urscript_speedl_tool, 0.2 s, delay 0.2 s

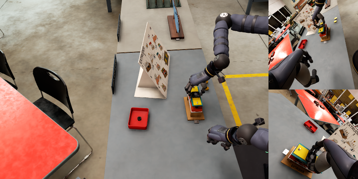R 257 963 930, -1 100 -1, -100 -1 1, 39, tips 15 19 124, 24 73 126, 6 73 125, -10 43 56, -22 42 51. L 288 924 595, 0 100 0, 57 0 -82, 13, tips 17 -27 106, 17 -68 108, 7 -43 74, -10 -40 66, -21 -39 59. Base. Camera 1923, -5 70 71, 100 7 0

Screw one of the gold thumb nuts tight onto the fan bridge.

speedl(in_tool([-0.091, -0.048, -0.094, 0.06, -0.03, -0.39]), a=5) # right
rq_move(134) # right
set_thumb([0.000, 0.000, 0.000]) # right
set_index([0.000, 0.007, 0.000]) # right
set_middle([0.000, 0.000, 0.000]) # right
set_ring([0.006, -0.016, 0.017]) # right
set_little([-0.004, -0.001, 0.016]) # right
speedl(in_tool([0.000, 0.000, 0.000, 0.00, 0.00, 0.00]), a=5) # left
rq_move(220) # left
set_thumb([0.000, 0.000, 0.000]) # left
set_index([0.000, 0.000, 0.000]) # left
set_middle([0.000, 0.000, 0.000]) # left
set_ring([0.000, 0.000, 0.000]) # left
set_little([0.000, 0.000, 0.000]) # left
set_base([0.000, 0.000, 0.00])
